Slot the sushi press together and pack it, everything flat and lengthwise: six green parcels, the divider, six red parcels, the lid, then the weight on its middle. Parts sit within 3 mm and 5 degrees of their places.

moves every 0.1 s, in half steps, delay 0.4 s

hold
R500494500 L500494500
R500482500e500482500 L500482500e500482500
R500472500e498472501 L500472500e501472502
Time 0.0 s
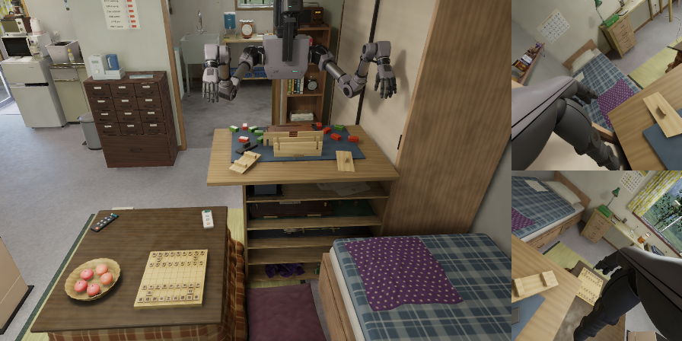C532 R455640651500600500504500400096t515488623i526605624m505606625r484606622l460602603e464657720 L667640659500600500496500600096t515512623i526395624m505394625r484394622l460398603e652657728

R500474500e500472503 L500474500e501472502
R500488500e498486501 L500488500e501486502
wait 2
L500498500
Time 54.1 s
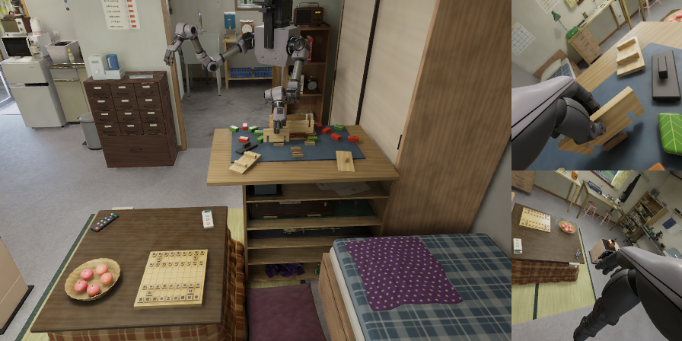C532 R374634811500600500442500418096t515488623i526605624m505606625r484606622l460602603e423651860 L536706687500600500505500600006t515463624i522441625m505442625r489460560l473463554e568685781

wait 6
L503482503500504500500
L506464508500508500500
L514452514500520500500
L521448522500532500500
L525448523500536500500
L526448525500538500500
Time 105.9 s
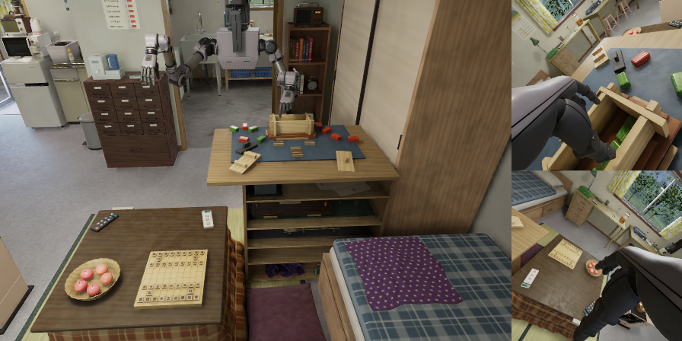C532 R364634701500600500497500400096t515488623i526605624m505606625r484606622l460602603e379651770 L549695728500600500533500594051t515499624i525409626m505457574r489460566l473462559e568692817

B541438561
B541437561
B540438560
B540438561
B539440559
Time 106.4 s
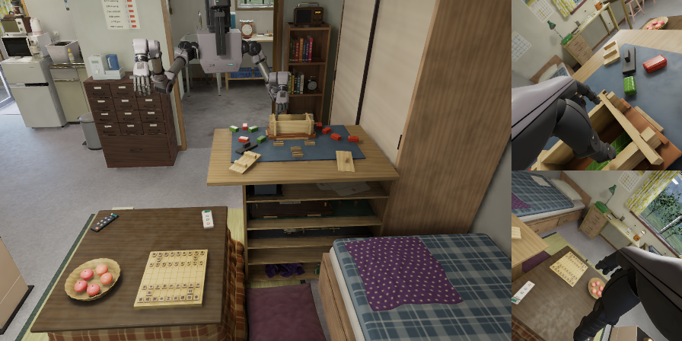C532 R367634659500600500519500402096t515488623i526605624m505606625r484606622l460602603e366651729 L542695726500600500512500599051t515499624i525409626m505457574r489460566l473462559e540692817

L501500502502500499500 B539440559
B538442557
B536444555
B535445553
B534447552
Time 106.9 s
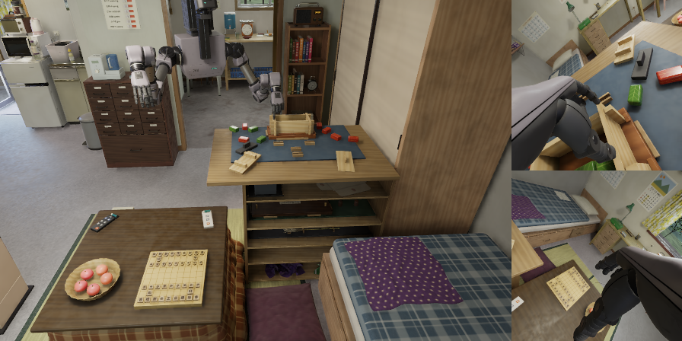C532 R380634616500600500541500409096t515488623i526605624m505606625r484606622l460602603e363651684 L534695722500600500488500599051t515499624i525409626m505457574r489460566l473462559e512692810

B532450549
B529454545
B527456543
B525460539
B523464535
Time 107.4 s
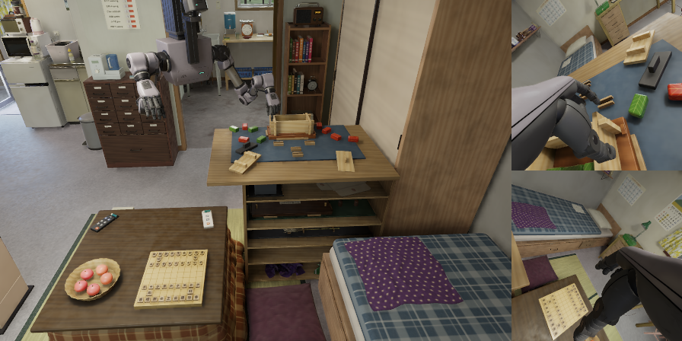C532 R399634581500600500559500419096t515488623i526605624m505606625r484606622l460602603e369651644 L528695716500600500468500595051t515499624i525409626m505457574r489460566l473462559e488692797

B520467531
B517471527
B514476523
B511481519
B509485514
